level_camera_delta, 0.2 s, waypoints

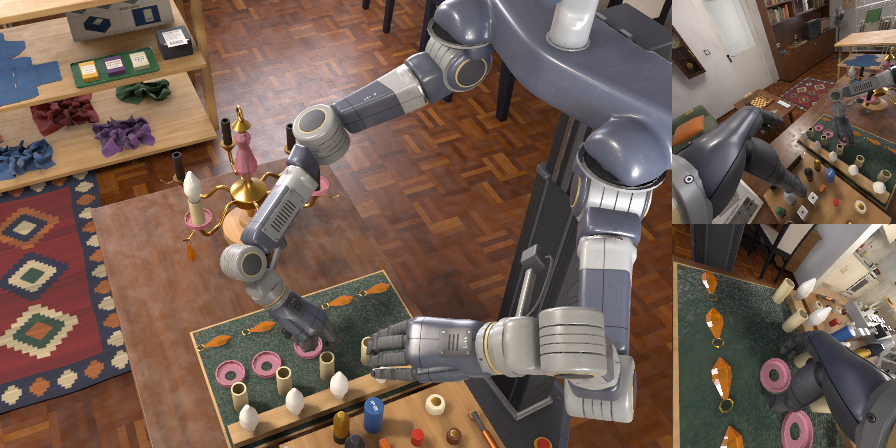R -54 1187 834, 0 100 1, 94 0 -34, 69, tips 15 5 125, 24 89 125, 6 89 125, -10 40 66, -21 40 59. L 112 785 537, -13 91 40, 98 16 -6, 96, tips 15 12 123, 21 -106 124, 4 -106 125, -13 -107 122, -28 -104 102. Base. Camera 1217, 0 72 70, 100 0 0

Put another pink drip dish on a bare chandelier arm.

R499512499500500500482t500507500i500492500m500492500l500500500 B500500500
